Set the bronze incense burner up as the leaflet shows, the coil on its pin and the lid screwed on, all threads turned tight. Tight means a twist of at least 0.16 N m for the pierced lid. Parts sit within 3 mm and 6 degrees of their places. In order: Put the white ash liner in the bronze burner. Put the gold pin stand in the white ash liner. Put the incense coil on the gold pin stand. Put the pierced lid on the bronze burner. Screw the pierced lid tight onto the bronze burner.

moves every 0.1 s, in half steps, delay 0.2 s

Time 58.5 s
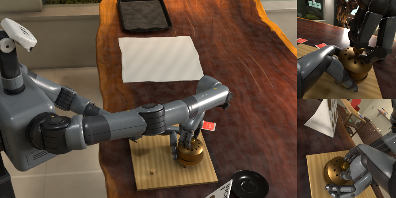C540 R550796543500600500453500412038t517519624i526574625m506574624r487540567e510729501 L548816547544568442420500440096t517513622i529391622m506396626r483400621e421787591

R500498500500392500500 Li501513504m497512501
R501500498500394500500 Li501513504m497512501
R500500500501394498500 Li501513504m497512501
R500500500501394498500 Li501513504m497512501
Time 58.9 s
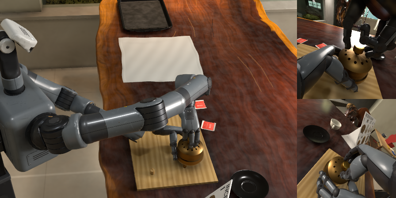C540 R550796543500600500533500406038t517519624i526574625m506574624r487540567e509718492 L548816547544568442420500440096t517513622i529391622m506396626r483400621e422787591

R500498500498394499500e487466423 Li501513504m497512501
R501498498498394499500 Li502513504m497512501
R501500498500394500500 Li502513504m497512501
R499502497500396500500 Li502513504m497512501
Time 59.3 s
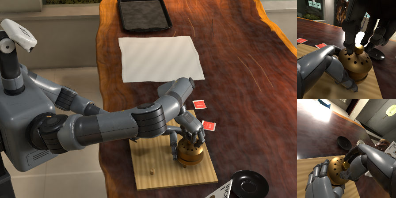C540 R550796543500600500592500461038t517519624i526574625m506574624r487540567e507711475 L547816547544568442420500440096t517513622i529391622m506396626r483400621e422787591

R499500497500400500500 Li502513504m497512501
R501500498502408501500 Li502513504m497512501
R502502497501416503500 Li502513504m497512501
R505502496502426501500e485510464 Li502513504m497512501
